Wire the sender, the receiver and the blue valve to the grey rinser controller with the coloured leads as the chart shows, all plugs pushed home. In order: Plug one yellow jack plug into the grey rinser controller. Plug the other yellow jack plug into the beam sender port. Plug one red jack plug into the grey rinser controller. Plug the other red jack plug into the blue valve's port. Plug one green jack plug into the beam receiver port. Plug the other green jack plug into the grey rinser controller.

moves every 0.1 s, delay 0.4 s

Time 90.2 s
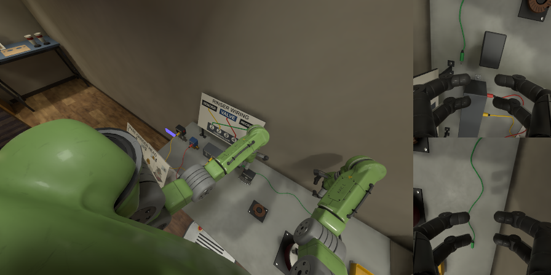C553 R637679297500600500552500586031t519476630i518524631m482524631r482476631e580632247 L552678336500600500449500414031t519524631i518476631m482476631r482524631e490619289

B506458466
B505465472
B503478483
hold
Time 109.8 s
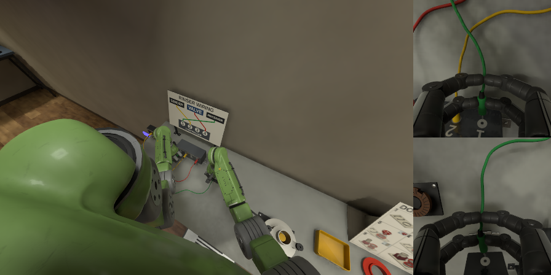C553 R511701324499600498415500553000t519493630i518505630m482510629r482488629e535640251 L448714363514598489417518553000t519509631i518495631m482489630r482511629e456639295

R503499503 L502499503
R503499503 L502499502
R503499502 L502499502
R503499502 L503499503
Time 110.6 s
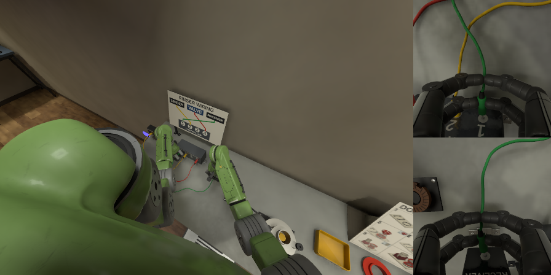C553 R513701326499600498415500553000t519493630i518505630m482510629r482488629e536639253 L449713365514598489417518553000t519509631i518495631m482489630r482511629e456638297

hold
hold
hold
R502499502 L502499502
R503499504 L504498505
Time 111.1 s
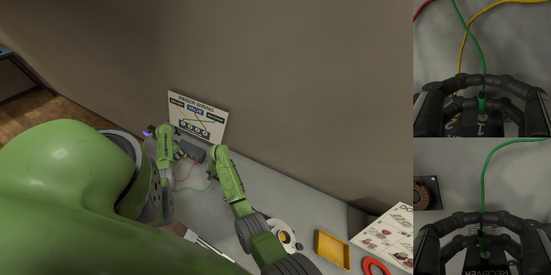C553 R514701327499600498415500553000t519493630i518505630m482510629r482488629e536639254 L450714366514598489417518553000t519509631i518495631m482489630r482511629e456638298

R504499506 L505498507
R505499508 L505499508
R506499510 L505499509
R506499510 L506498510
R507498512 L507498512
R508498514 L507498513
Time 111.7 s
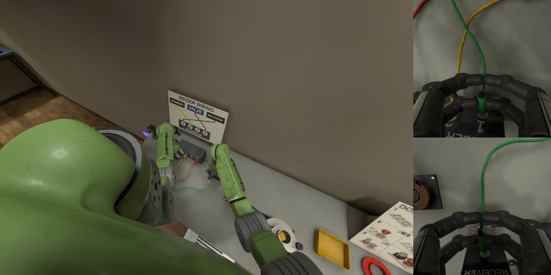C553 R514701329499600498415500553000t519493630i518505630m482510629r482488629e536638256 L451714368514598489417518553000t519509631i518495631m482489630r482511629e456638300

L506499511
R508498512
hold
Rm500478485r500522485
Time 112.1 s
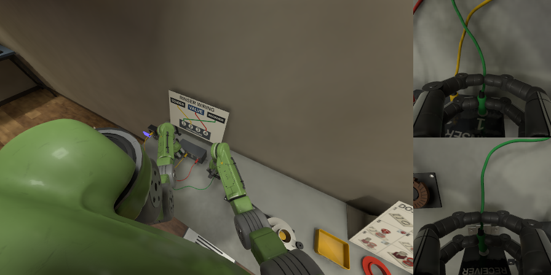C553 R516701331499600497415500553000t519493630i518505630m482510629r482488629e537637259 L453714370514598489417518553000t519509631i518495631m482489630r482511629e457637304

Rt499516488i500475479m500476482r500525483
R508498512t499517487i500473477m500474480r500526481
R508498512500499500500t500517487
R508499510t500518486i500473476r500527480
R508498510501499500500i500472476m500473480
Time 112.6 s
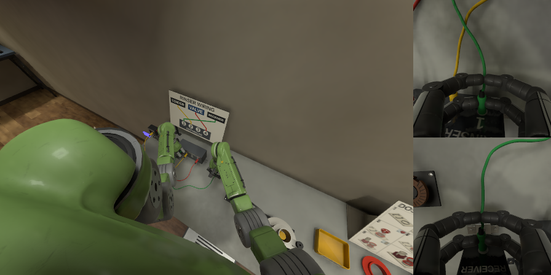C553 R516701332499600497415500553000t519493629i518505630m482510630r482488629e537637260 L453714371514598489417518553000t519509631i518495631m482489630r482511629e458637305

R508498511501498500500i500472475
R508498512
hold
hold
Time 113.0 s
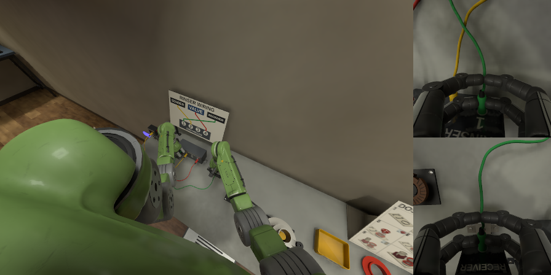C553 R516701333499600497415501553000t518493630i518505631m482510629r482489629e537636261 L453714371514598489417518553000t519509631i518495631m482489630r482511629e457637304

R506498506 L504498506
R503498502i500472476r500526481 L502498502i500523482m500522485
R503498502t500511490i500481484m500480486r500519487 L502498502t500490492i500515488m500515490r500485491
R503498502t500497497i500500495m500497496r500503496 Lt500502497i500498496m500501497r500499497
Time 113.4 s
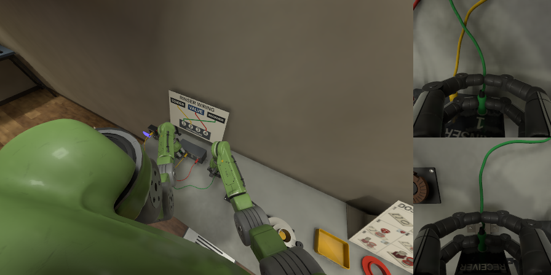C553 R517701333499600497414501551000t518493630i518505631m482510630r482489629e537636261 L453714371514598489417518553000t519509631i518495631m482489630r482511629e458637305

Rt500487501i500515499m500509500r500491500 Lt500511500i500485500m500491501r500509501
Rt500485502i500518500m500511501r500489501 Lt500513501i500483500m500489501r500510501
Rt500487502i500517501m500511501r500488502 Li500484502m500488502r500510502
Rt500495500i500508501m500506501r500495501 Lt500504501i500493501m500495501r500505501
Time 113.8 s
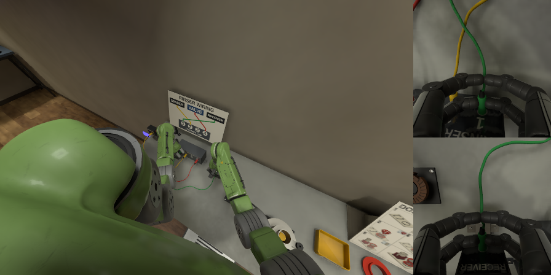C553 R515701331499600497414500551000t518493630i518505631m482511630r482489630e536637258 L452714369514598489417518553000t519509631i518495631m482489630r482512629e456637301

Rt500500499i500501501m500501501 Li500498500m500499500r500501500
Rm500499500 Lt500499500r500499500
R500499497t500501500
R500497498t500499501i500501500m500501500r500499501 L500496498t500501500i500499500m500499500r500501500
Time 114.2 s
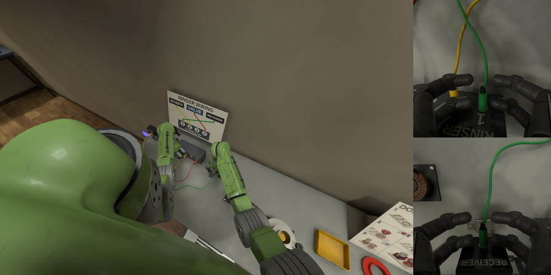C553 R515701331499600498414500551028t518478631i518522630m482521630r482478630e535637257 L452713369514598489417518553027t519522631i518479630m482478631r482522630e456637301

R500486497i500501500 L498484498r500501500
R499473495500501500500t500498500i500502500m500502500r500498500 L495470497501498501500t500503500i500498500m500498500r500502500
R496467492501506500500m500502500 L494457492502494504500
R495466488501511500500 L496448488504489506500
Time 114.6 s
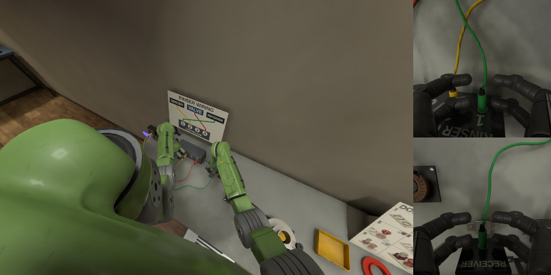C553 R515700331499600498414500551027t518478630i518521631m482521631r482478630e536637258 L452713369514598489417518553027t519521631i518478630m482478631r482522630e456637301

R499468485501515499500 L499444487504486507500
R506472483501517499500 L501446489503484508500t500502500i500498500m500498500r500502500
R523479480501519499500 L505452496502481507500t500507500i500492500m500492500r500508500
R540486477500519499500 L510460503501481504500t500508501i500491501m500491501r500509501
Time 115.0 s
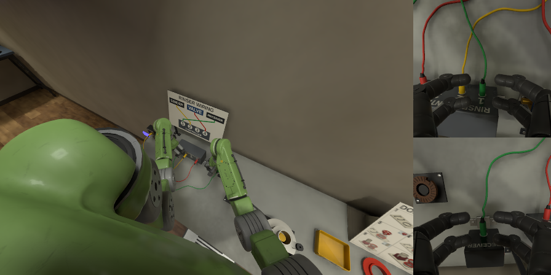C553 R514689328499600499417500556031t518476631i518523631m482523631r482476631e535637255 L449699367511599493413513548031t519524631i518477630m482477631r482523631e456636296

R549493476499518500500 L513471508500483502500
R552498477499516500500 L514479510499485501500t500503501i500496501r500504501
R553500478499515500500 L513482510499486500500
R553500477499515499500 L512482511500486499500
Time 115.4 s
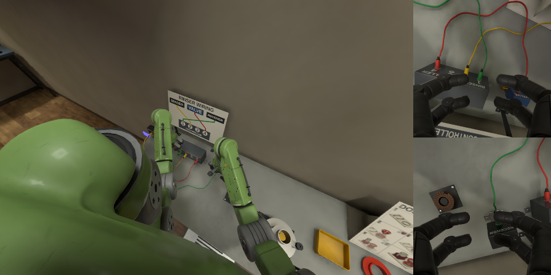C553 R520678321500600501435499576031t518476631i518523631m482524631r482476630e538638250 L450677365501600501403501525040t519528631i518472631m482472631r482527631e459631290

R552499476499515499500 L513482511500486499500
R553499476499515499500 L513482510500486500500
R553500477500515499500 L513483510500486500500
R554500477500515499500 L513483510500486500500
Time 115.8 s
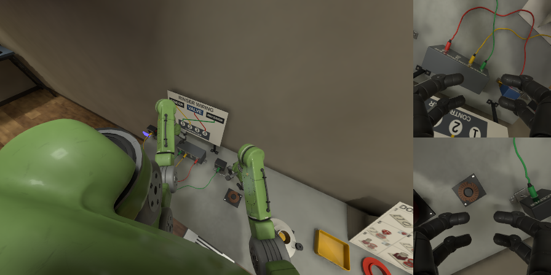C553 R542677311499600501455498589031t518476631i518523631m482524631r482476630e545640239 L455667370499600500400499502050t519533632i518467632m482468632r482533632e460624294

R553500477499515499500 L513483511501486500500
R553500477499515499500 L513482511501486500500
R553500477499515499500 L513483510500486500500
R553499477499515499500 L513483510500487499500
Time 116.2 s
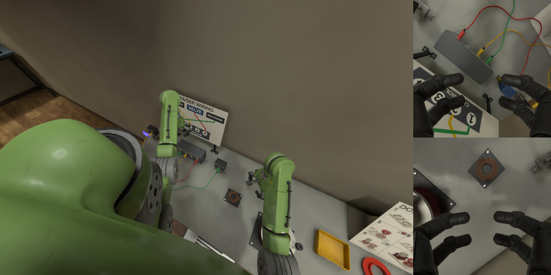C553 R565677301499600502476498597031t518476631i518523631m482524631r482476630e549641230 L461660375500600500402500480050t519533632i518467632m482467632r482533632e461617300

R551499478500515499500 L512483510501487499500
R548500479500514499500 L511484510501488500500
R539500482499511499500 L509486508500490500500
R527499487499508499500 L506490505500493500500e503495508
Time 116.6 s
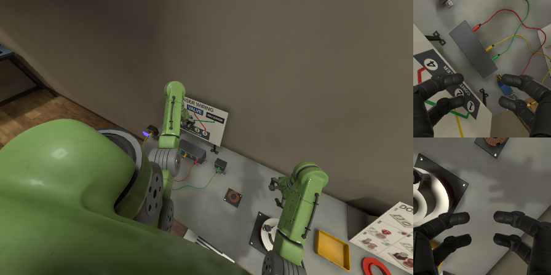C553 R587677291499600501498499600031t518476631i518523631m482524631r482476630e552641227 L467653380499600500409499459050t519533632i518467632m482467632r482533632e463611305

R515499493 L503495502500496500500
hold
hold
L499499498
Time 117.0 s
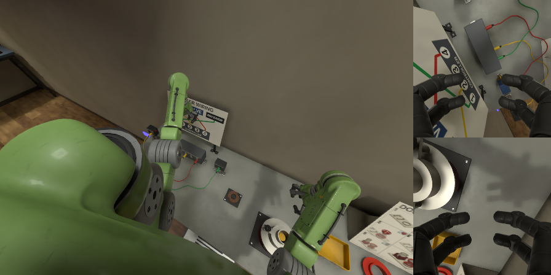C553 R605677283499600501517499599031t518476631i518523631m482524631r482476630e557640228 L471647384500600500417500445050t519533632i518467632m482467632r482533632e465604309

hold
hold
hold
L500499498
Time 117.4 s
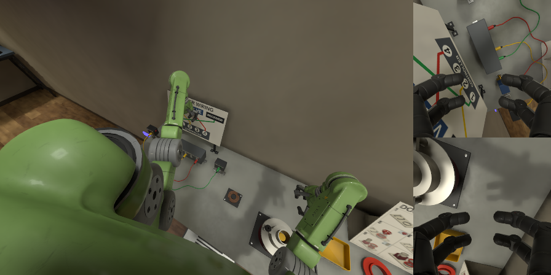C553 R608676282500600500519500598031t518476631i518523631m482524631r482476630e558640229 L472646384500600500418499443050t519533632i518467632m482467632r482533632e465604310

R500499498 L500499498
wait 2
R500500499
B498501504
B493504515
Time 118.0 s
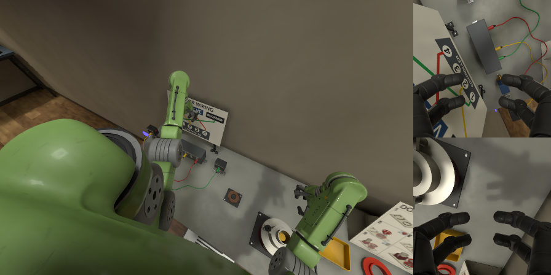C553 R608676281500600500519500598031t518476631i518523631m482524631r482476630e558640229 L472646384500600500418500443050t519533632i518467632m482467632r482533632e465604310

B486509530
B478514545
B472517557
B468519565
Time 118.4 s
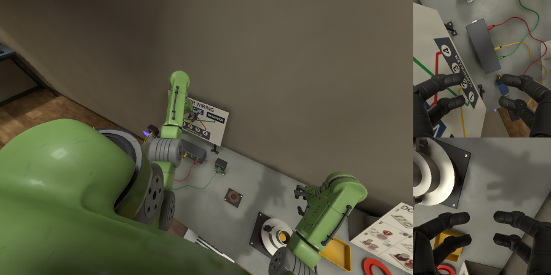C553 R608676281500600500519500598031t518476631i518523631m482524631r482476630e558640228 L472646384499600500418499443050t519533632i518467632m482467632r482533632e465604310

B466520569
B467519568
B470517562
B474515554
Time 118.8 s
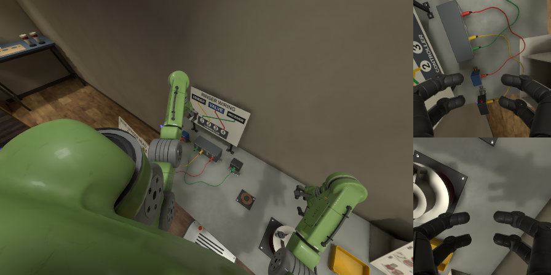C553 R607676281500600500519500598031t518476631i518523631m482524631r482476630e558640227 L471646383499600500418499443050t519533632i518467632m482467632r482533632e468604310

B480512542
B488508528
B495504512
hold
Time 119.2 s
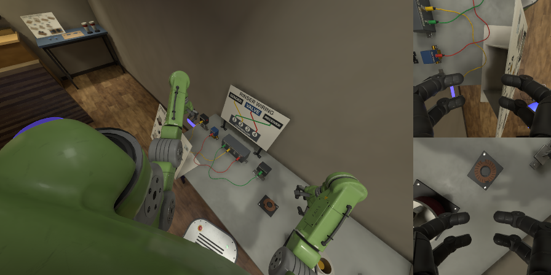C553 R609676281500600500519500598031t518476631i518523631m482524631r482476630e561640228 L473646384500600500418500443050t519533632i518467632m482467632r482533632e470604311

hold
hold
hold
hold
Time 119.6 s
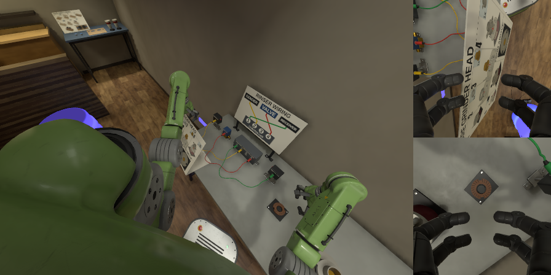C553 R609676282500600500519500598031t518476631i518523631m482524631r482476630e560640230 L473646385500600500418500443050t519533632i518467632m482467632r482533632e467604311

hold
hold
hold
hold
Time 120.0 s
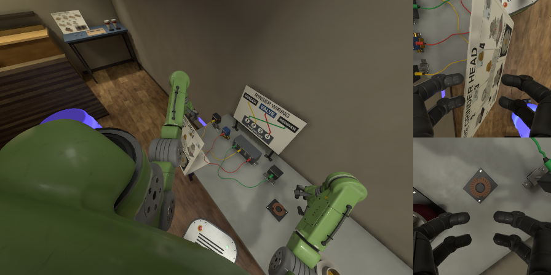C553 R608676281500600500519500598031t518476631i518523631m482524631r482476630e557640228 L471646384499600500418499443050t519533632i518467632m482467632r482533632e464604310

L500501513499503502500
L499504527498506504500
L498509533496507506500
L497513531496506507500
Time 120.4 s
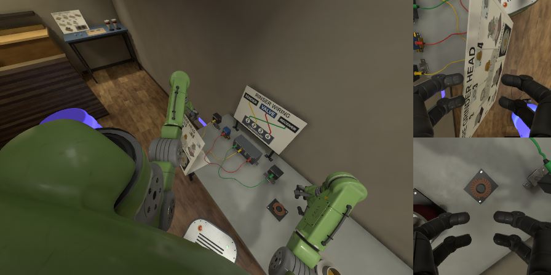C553 R608676282500600500519500598031t518476631i518523631m482524631r482476630e558640229 L472646384500600500418500443050t519533632i518467632m482467632r482533632e465604310

L497516520496504508500
L497520507496502509500t500497498i500503499m500503499r500497499
L496522498496501510500t500491498i500509499m500508499r500492499
L494523494497501509500t500499500i500502500m500502500r500498500
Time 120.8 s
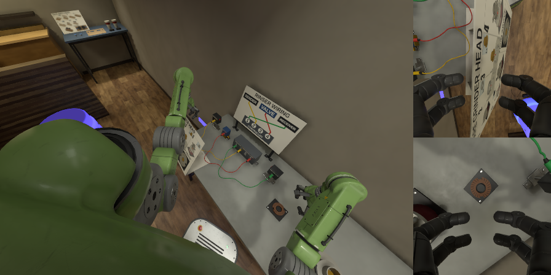C553 R608676282500600500519500598031t518476631i518523631m482524631r482476630e558640229 L471649396493600495414491450050t519533632i518467632m482467632r482533632e467601321

L492524493497500507500t500494498i500509497m500509497r500491497
L491523493498500506500t500497500i500502500m500503500r500497500
L491521494498500505500t500494500i500505500m500505500r500495500
L491518494498500504500t500497501i500504501m500503501r500497501
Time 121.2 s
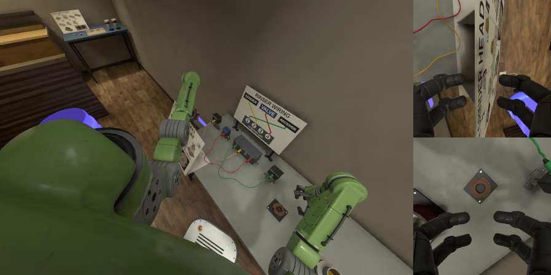C553 R608676281500600500519500598031t518476631i518523631m482524631r482476630e558640228 L469658399479597488415476454040t519528631i518471631m482472631r482529631e470601329

L494510495r500497500
Li500501500m500501500r500499500
Lt500496497i500510496m500510496r500490496
Lt500499500i500501500m500501500r500499500
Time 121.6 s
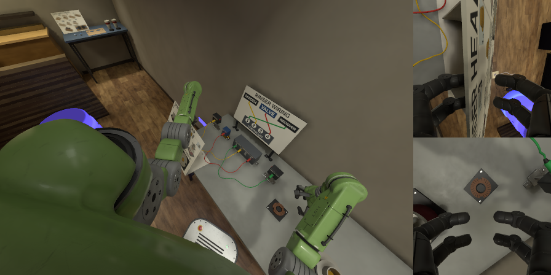C553 R608676281500600500519500598031t518476631i518523631m482524631r482476630e558640228 L465668396471594484417467455032t519523631i518476631m482476631r482524631e471606330

Lt500497499i500505498m500505498r500495498
Lt500501501i500496502m500496502r500504502
hold
L499499499
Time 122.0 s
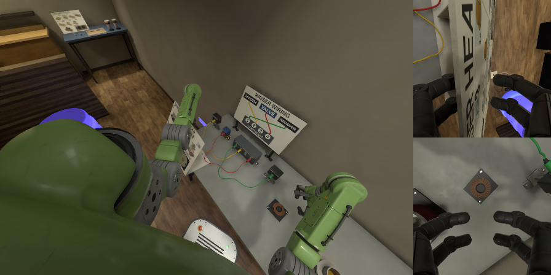C553 R608676281500600500519500598031t518476631i518523631m482524631r482476630e558640228 L464670396470594483418466455022t519520629i518482629m482482629r482518629e471607330

hold
Li500499500
hold
L500499499
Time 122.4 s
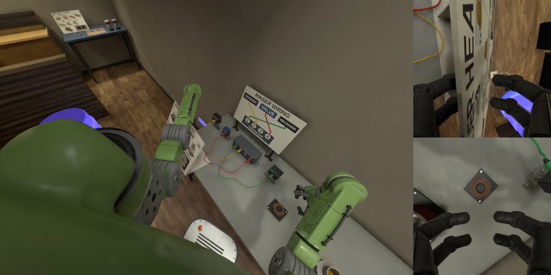C553 R608676281500600500519500598031t518476631i518523631m482524631r482476630e558640228 L464670396470594483418466455025t519521630i518480630m482480630r482520630e471607329

Lt500494500i500505500m500505500r500495500
Lt500495500
Lt500495500i500505500m500505500r500495500
Lt500497500i500505500m500505500r500495500
Li500505500m500505500r500495500
Lt500498500i500505500m500505500r500495500
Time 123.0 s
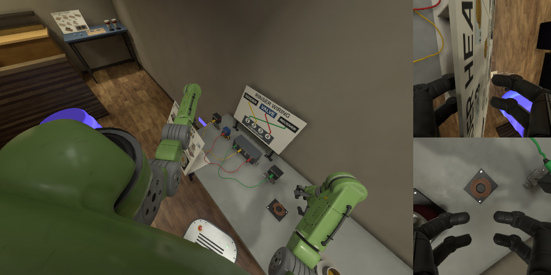C553 R608676281500600500519500598031t518476631i518523631m482524631r482476630e558640228 L464670396470594483418466455021t519518630i518481631m482481631r482519631e471607330

Lt500497500i500505500m500505500r500495500
Lt500496500i500505500m500500499r500495500
Lt500496500i500505500m500499500r500495500
Lt500496500i500501500r500495500
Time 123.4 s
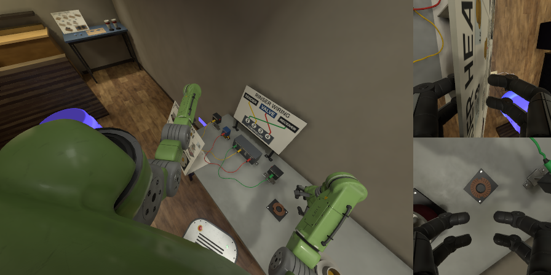C553 R608676281500600500519500598031t518476631i518523631m482524631r482476630e558640228 L464670396470594483418466455011t519514630i518487631m482487631r482513631e471607330

Lt500496500m500499500r500498499
Lt500496500r500500499
L495496496t500496500i500500499
L488491491t500498498i500508496m500506497r500493497
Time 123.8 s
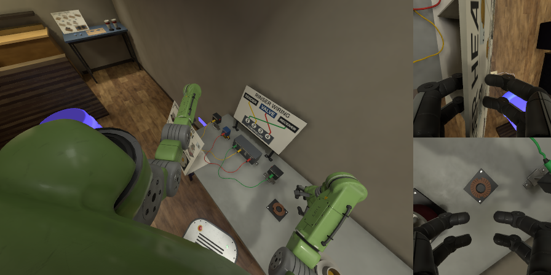C553 R608676281500600500519500598031t518476631i518523631m482524631r482476630e558640228 L464670396470594483418466455003t519510631i518491631m482488631r482508631e471607330

L482489485t500495495i500515491m500513493r500487493
L478491481500501500500t500492492i500519487m500517490r500484489e490511483
L480491477t500492494i500517488m500514491r500485490
L483491472i500516489m500513492
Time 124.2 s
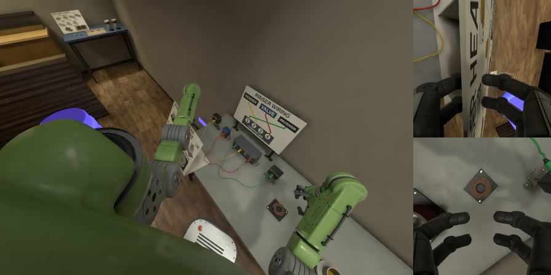C553 R608676281500600500519500598031t518476631i518523631m482524631r482476630e558640228 L462669395470594484418466455001t519506631i518489632m482488631r482507630e470608329

L494490469
Re501501501 L510488466e503494472
L526488467499498500500
L537489472499497500500
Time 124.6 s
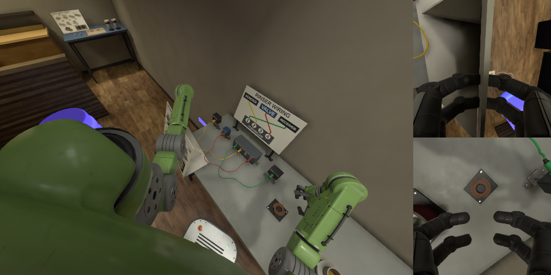C553 R608676281500600500519500598031t518476631i518523631m482524631r482476630e558640228 L454665387470594485417466455000t519506629i518492631m482491629r482505630e466612321

L542492478499496500500
Re501501501 L545494483499495500500e514477494
Re501502501 L547496486499495500500e515480499
L547496487499495500500e516490501
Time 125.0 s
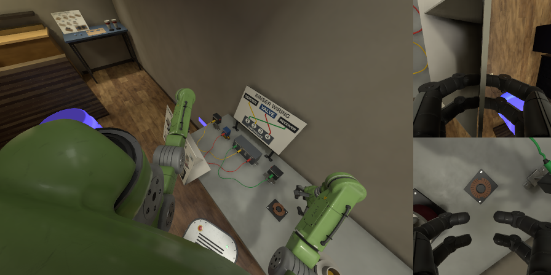C553 R608677282500600500519500598031t518476631i518523631m482524631r482476630e558641229 L459662373470594485418466454000t519506629i518492631m482491630r482505630e467612308

Re501501501 L547497486499494499500e517494503
L546497486499494499500e517493503
Re501501501 L543498488500495499500e516493504
L535501491500496499500e514495504
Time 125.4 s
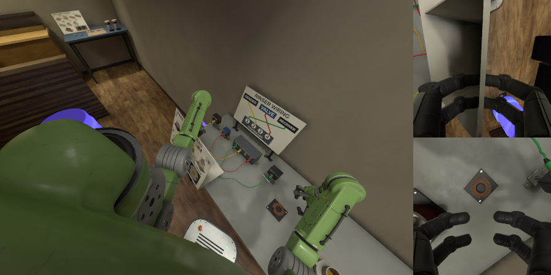C553 R608677282500600500519500598031t518476631i518523631m482524631r482476630e558642229 L479660366471594482421466449000t519506629i518492631m482491630r482505630e472605303

L526507494
L516514498500499500500t500493495r500484489
L511516503500499500500
L511513507
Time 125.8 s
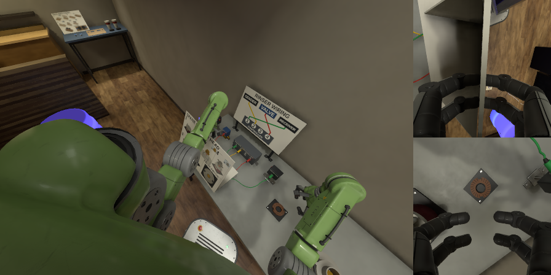C553 R608677281500600500519500598031t518476631i518523631m482524631r482476630e558642229 L497660360473594480425466443000t519506629i518492631m482491630r482505630e479603303

L511509509
L512508509
L509506507
hold
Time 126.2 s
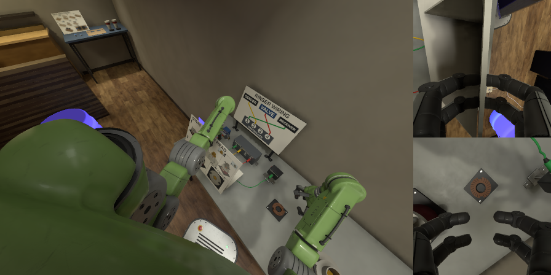C553 R608677282500600500519500598031t518476631i518523631m482524631r482476630e558642229 L505666360472594479426465442000t519506629i518492631m482491630r482505630e483604306

hold
hold
L499499499500500500500
hold
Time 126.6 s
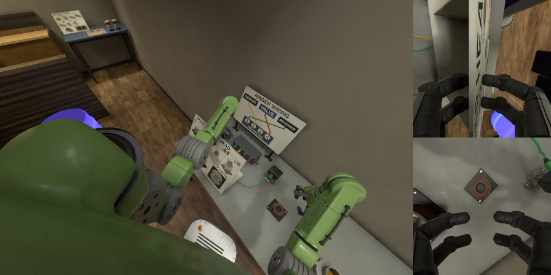C553 R608677281500600500519500598031t518476631i518523631m482524631r482476630e558642229 L509669364472594479427465442000t519506629i518492631m482490630r482505630e487605311

hold
hold
hold
L499498499500500500500
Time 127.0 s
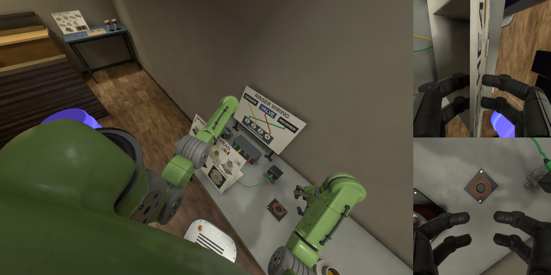C553 R608677282500600500519500598031t518476631i518523631m482524631r482476630e558642229 L509668364472594478427465442000t519506629i518492631m482490630r482505630e487605311

hold
hold
hold
L500500499t500495496i500514491m500511494r500487490
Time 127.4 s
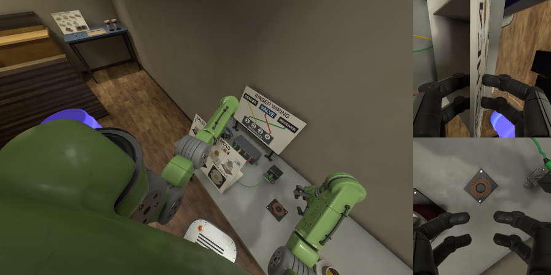C553 R608677281500600500519500598031t518476631i518523631m482524631r482476630e558642229 L509668364472594478427465442000t519506629i518492631m482490630r482505630e487605311

Lt500498499i500506497m500504498r500494497
Lt500501500i500500501m500500501r500500501
Lt500501500i500499500m500499500r500501500
Lt500502500i500498500m500498500r500502500
Lt500502499i500498499m500498499r500503499
Lt500506500i500495499m500495500r500507500
Lt500511501i500490499m500489500r500512500
Lt500511502i500490500r500512501
L499499499m500494500
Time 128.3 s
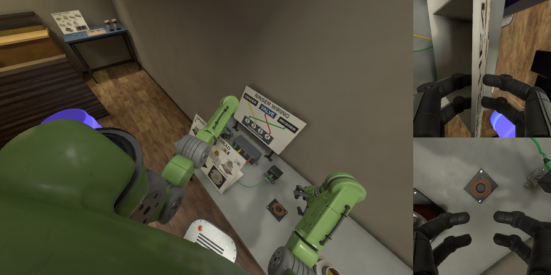C553 R608677281500600500519500598031t518476631i518523631m482524631r482476630e558642229 L510668364472593478427464442002t519508630i518490631m482489630r482507630e487605311

Lt500503500m500499500
Li500499500
hold
hold
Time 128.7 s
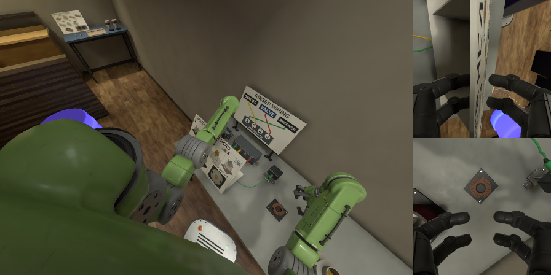C553 R608677281500600500519500598031t518476631i518523631m482524631r482476630e558642229 L509668364472594478427465442020t519518630i518482630m482480630r482517630e487605311

L500498499501500499500t500502500i500498500m500498500r500502500
L504491503503500496500t500508501i500493500m500493501r500508500
L508482507505500493500t500511502i500490500m500489501r500511500
L511471510507499491500m500491500
L512461510509499489500t500505500
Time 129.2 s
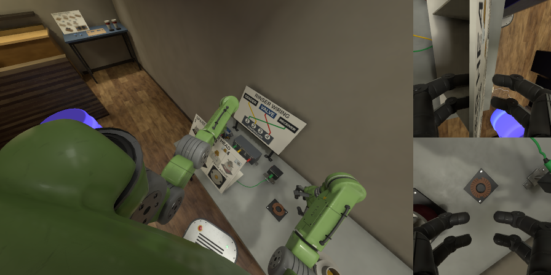C553 R608677281500600500519500598031t518476631i518523631m482524631r482476630e558642229 L509668364472594478427465442026t519521630i518479631m482479630r482521631e487605311

L508456506510500488500t500501499
L502457502509500489500
L499464500507500491500
L500473499505500493500e494498495
